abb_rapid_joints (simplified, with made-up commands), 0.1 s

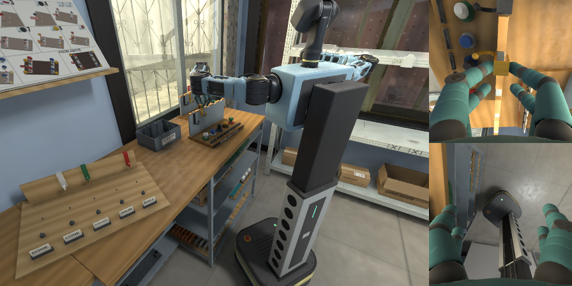R joints 122 84 -110 132 -80 96 1, 347 -301 271, 0 0 -100, -68 -73 0, 112, tips 19 -66 131, 19 66 131, -19 66 131, -19 -66 131. L joints 86 33 -84 63 -95 91 59, 595 235 201, 0 0 -100, 87 49 0, 15, tips 18 17 131, 19 -15 133, -19 -22 131, -19 22 131. Torso joints 824. Base. Camera -560 726 676, 77 -38 -52, -44 -90 0
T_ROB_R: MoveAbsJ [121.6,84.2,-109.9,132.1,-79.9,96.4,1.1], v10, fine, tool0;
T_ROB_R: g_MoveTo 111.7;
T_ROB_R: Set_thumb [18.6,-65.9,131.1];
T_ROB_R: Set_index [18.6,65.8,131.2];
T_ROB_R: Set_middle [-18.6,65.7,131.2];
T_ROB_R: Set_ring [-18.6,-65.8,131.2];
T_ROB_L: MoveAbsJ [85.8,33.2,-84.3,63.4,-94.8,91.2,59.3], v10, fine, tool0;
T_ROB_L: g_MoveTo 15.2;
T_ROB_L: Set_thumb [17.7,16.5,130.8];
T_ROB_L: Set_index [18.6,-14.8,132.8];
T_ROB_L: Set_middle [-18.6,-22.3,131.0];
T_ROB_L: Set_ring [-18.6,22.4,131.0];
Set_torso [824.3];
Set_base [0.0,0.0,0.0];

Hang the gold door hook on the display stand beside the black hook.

T_ROB_R: Set_index [18.6,65.7,131.2];
T_ROB_R: Set_ring [-18.6,-65.7,131.2];
T_ROB_L: MoveAbsJ [84.0,33.0,-85.0,63.1,-95.8,89.0,59.2], v100, fine, tool0;
T_ROB_L: g_MoveTo 0.5;
T_ROB_L: Set_thumb [17.7,11.5,129.1];
T_ROB_L: Set_index [18.6,-6.0,129.9];
T_ROB_L: Set_ring [-18.6,22.3,131.0];
Set_base [0.0,-0.2,0.0];
